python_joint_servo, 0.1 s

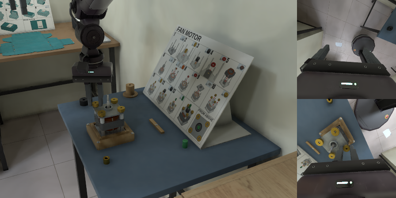R joints 95 33 -117 112 -66 -5 -62, 395 -123 114, 0 0 -100, -75 66 0, 21. L joints -10 123 4 112 -70 27 120, 401 425 309, 0 0 -100, 0 -100 0, 110. Torso joints 823. Base. Camera -24 -851 546, 58 67 -46, 76 -66 0
right.servo_j([1.657, 0.584, -2.046, 1.961, -1.148, -0.094, -1.075])
right.gripper.move(0.021)
left.servo_j([-0.166, 2.142, 0.068, 1.946, -1.229, 0.475, 2.098])
left.gripper.move(0.110)
torso.move(0.823)
base.move(0.000, 0.000, 0.000)

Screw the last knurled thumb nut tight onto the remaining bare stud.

right.servo_j([1.601, 0.607, -1.980, 1.954, -1.195, -0.124, -0.629])
right.gripper.move(0.000)
left.servo_j([-0.167, 2.143, 0.069, 1.946, -1.229, 0.475, 2.098])
